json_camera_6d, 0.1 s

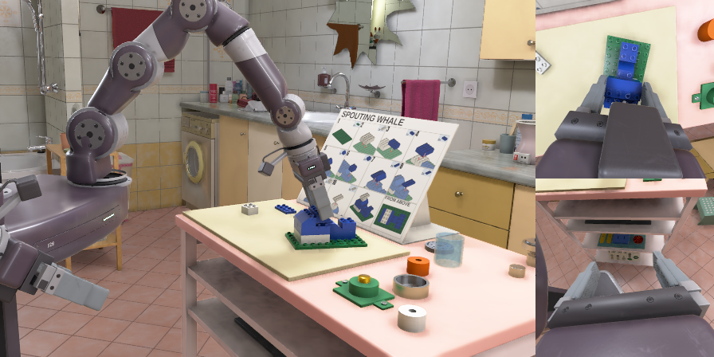R -255 144 723, 58 46 67, 71 12 -69, 94. L 115 65 1176, 33 91 27, 19 21 -96, 62. Base. Camera 391, 2 -98 -21
{"right": {"position": [-0.255, 0.144, 0.723], "rotation": [0.401, -0.878, 0.261, 0.712, 0.120, -0.692], "gripper": 0.094}, "left": {"position": [0.115, 0.065, 1.176], "rotation": [0.925, -0.366, 0.103, 0.191, 0.212, -0.959], "gripper": 0.062}, "base": [0.000, 0.000, 0.000]}

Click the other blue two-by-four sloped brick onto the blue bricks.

{"right": {"position": [-0.255, 0.144, 0.723], "rotation": [0.400, -0.878, 0.261, 0.712, 0.119, -0.692], "gripper": 0.094}, "left": {"position": [0.115, 0.069, 1.176], "rotation": [0.925, -0.365, 0.102, 0.189, 0.212, -0.959], "gripper": 0.052}, "base": [0.000, 0.000, 0.000]}
